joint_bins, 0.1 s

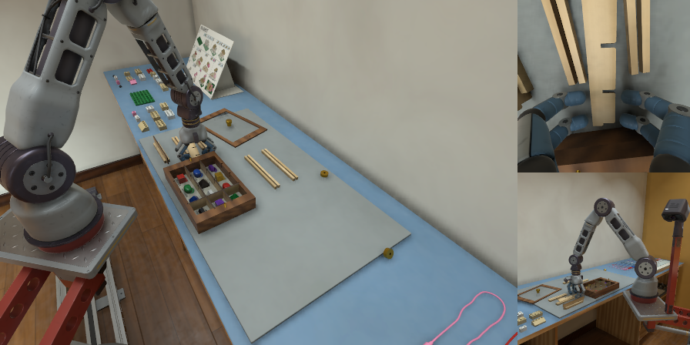R joints 24 34 124 1 23 30, 712 -184 772, -1 1 -100, 57 -82 -1, 44, tips 19 -30 131, 18 30 131, -18 30 131, -18 -30 131. Torso joints 345. Base. Camera -75 -573 1402, 76 15 -63, 19 -98 0

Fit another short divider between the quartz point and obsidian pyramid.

128 128 128 128 128 128 89 128 128 128 128 128 128 128 128 128 128 128 128 128 128 128 128
